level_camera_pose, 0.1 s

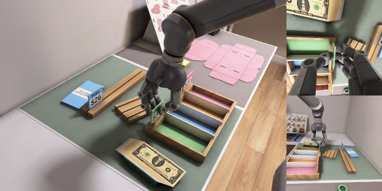R 96 512 623, -9 99 6, -84 -11 54, 3, tips 0 -14 175, 30 12 178, 0 12 178, -30 11 178. Camera 602, 6 60 79, 100 -10 0
R524628406491599506416489554003t500500500i500500500m500500500r500500500

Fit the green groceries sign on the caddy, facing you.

R524628406491599506416489554012t500493500i500506500m500507500r500507500
